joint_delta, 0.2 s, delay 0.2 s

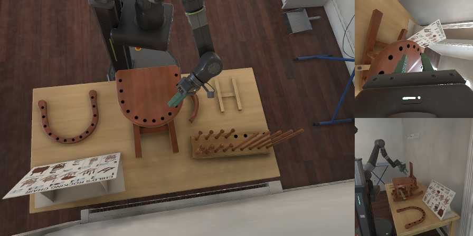R joints 48 42 100 -68 60 46, 238 -502 318, -56 -58 -59, -42 -42 81, 38. Torso joints 452. Base. Camera 231 -891 1303, 3 32 -95, 99 12 7

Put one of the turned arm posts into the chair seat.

R490518352695427288500 B500500500
